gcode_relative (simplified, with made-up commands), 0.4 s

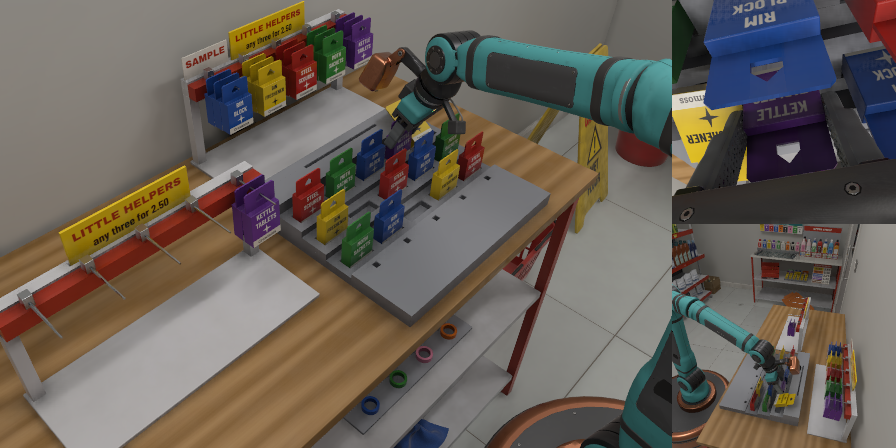R 622 -341 94, 40 -13 -91, 31 95 0, 58. Camera 313 716 854, 28 -68 -68, -91 -40 2

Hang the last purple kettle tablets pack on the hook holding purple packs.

G91 G1 X0.3 Y0.8 Z7.7 A0.0 B0.0 C0.0 S54.7
